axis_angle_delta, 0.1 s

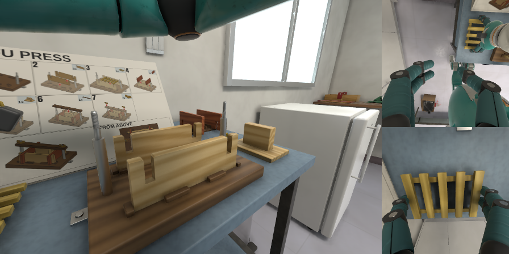R 443 90 29, -1 0 -100, -100 0 1, 126, tips 0 -79 143, 12 71 146, -12 71 145. L 376 243 273, 0 0 -100, 0 -100 0, 44, tips 0 31 146, 12 -30 147, -12 -30 147. Base. Head -36 15. Camera 177 -55 180, 78 -57 -26, -59 -81 0

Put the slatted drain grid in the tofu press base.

right position: -0.1 -0.4 3.7; rotation: -0.03 -0.04 1.00 1.3; gripper: 11.8; thumb: 0.0 1.3 0.5; index: 0.0 -0.9 0.3; middle: 0.0 -1.0 0.3
left position: 0.0 0.0 0.0; gripper: 4.4; thumb: 0.0 0.0 0.0; index: 0.0 0.0 0.0; middle: 0.0 0.0 0.0
base: 0.0 0.0 0.0
